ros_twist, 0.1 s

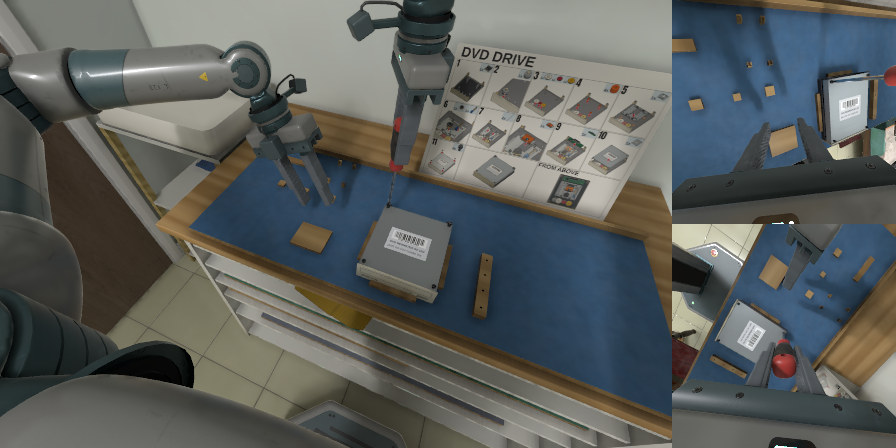R 566 96 197, 1 0 -100, 91 41 1, 33. L 506 238 79, -1 -40 -92, -2 -92 40, 50. Camera 125 33 511, 59 25 -77, 39 -92 0

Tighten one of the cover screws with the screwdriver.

right_twist: {linear: {x: -0.001, y: -0.002, z: 0.015}, angular: {x: 0.03, y: 0.01, z: 0.14}}
right_gripper: {position: 0.023}
left_twist: {linear: {x: 0.000, y: 0.000, z: 0.000}, angular: {x: 0.00, y: 0.00, z: 0.00}}
left_gripper: {position: 0.050}
